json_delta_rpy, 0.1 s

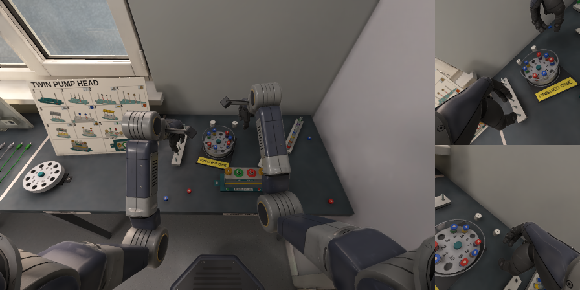R 617 -104 131, 0 0 -100, 100 5 0, 34, tips 15 22 124, 24 71 126, 6 71 125, -10 40 66, -21 39 59. L 505 141 132, -1 1 -100, -99 13 1, 31, tips 15 -24 124, 24 -70 125, 6 -70 125, -10 -40 66, -22 -39 59. Base. Head 0 52. Camera 112 0 636, 61 0 -79, 0 -100 0

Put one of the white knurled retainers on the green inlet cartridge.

{"base": {"forward": 12.0, "left": -0.4, "turn_left": 0.0}}
